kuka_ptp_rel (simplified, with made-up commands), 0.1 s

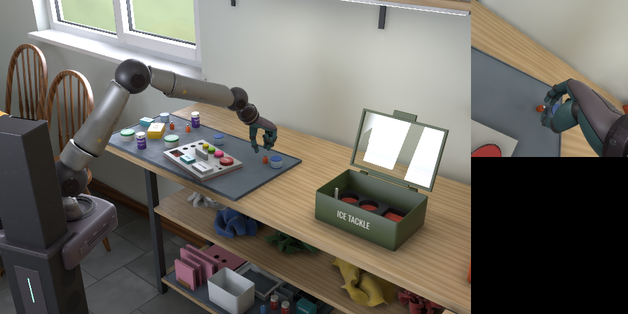R joints 42 40 1 72 8 32 -15, 573 -416 71, -1 -1 -100, 84 -54 -1, 27, tips 15 26 124, 24 68 125, 6 68 125, -10 40 66, -22 39 59. Torso joints 596. Base. Camera -1032 -971 879, 83 34 -44, 37 -93 -2

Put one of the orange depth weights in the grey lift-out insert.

PTP_REL {A1 -0.01, A2 0.44, A3 -0.01, A4 -0.12, A5 0.07, A6 -0.32, A7 -0.11}
GRIP(27.9)
